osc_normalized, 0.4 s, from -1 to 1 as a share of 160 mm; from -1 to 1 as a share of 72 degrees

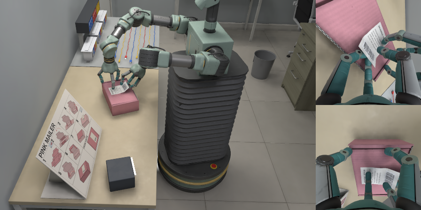R 580 -39 90, 1 -5 -100, -94 34 -3, 86, tips 0 -51 147, 44 25 147, -44 25 146. L 493 12 93, 64 10 -77, 76 10 64, 16, tips 0 32 147, 8 -5 145, -6 -4 145. Base. Camera 620 1412 1105, -17 -75 -64, -98 20 3

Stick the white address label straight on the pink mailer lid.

[0.000, -0.002, 0.000, 0.000, 0.000, 0.000, -0.28, 0.000, 0.000, 0.000, 0.000, 0.000, 0.000, -0.007, 0.001, 0.000, -0.075, -0.012, -0.010, 0.000, 0.000, 0.000, 0.79, 0.000, 0.000, 0.000, 0.000, 0.000, 0.000, 0.000, 0.000, 0.000, 0.000, 0.000, 0.000]
